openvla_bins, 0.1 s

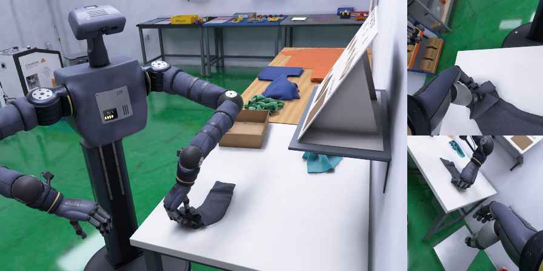R -311 274 1048, 25 87 43, 96 -28 1, 52, tips 15 13 125, 21 80 125, 4 80 125, -13 81 122, -27 83 109. L -67 266 1212, 35 81 47, 89 -45 12, 5, tips 15 -33 126, 21 -52 126, 4 -53 126, -13 -47 122, -27 -49 109. Base. Camera 1575, -8 -90 -42

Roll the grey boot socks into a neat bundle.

128 128 128 128 128 128 139 128 128 128 128 128 128 128 128 128 128 128 128 128 128 128 129 126 128 125 123 136 0 128 128 128 128 128 128 128 128 128 128 128 128 128 128 128 128 128 128
